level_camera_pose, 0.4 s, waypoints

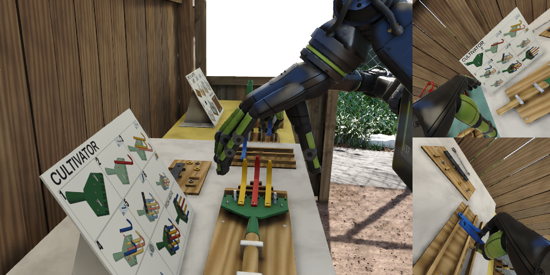R 208 335 1232, 3 94 34, -98 -4 20, 2, tips 15 33 124, 16 56 125, 7 45 63, -10 42 56, -22 42 51. L 83 178 480, 0 100 0, 99 0 -16, 96, tips 15 12 123, 21 -106 124, 4 -106 125, -13 -107 122, -28 -104 102. Base. Camera 451, 0 28 96, 100 1 0
R552584558503594534402496520002t500500500i500500500m500500500r500500500l500500500 L521544370500600500599500484096t500500500i500500500m500500500r500500500l500500500 B500500500

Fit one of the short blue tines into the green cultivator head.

R543577538504593537402496519000t503526490i505478489m500500501r499501499
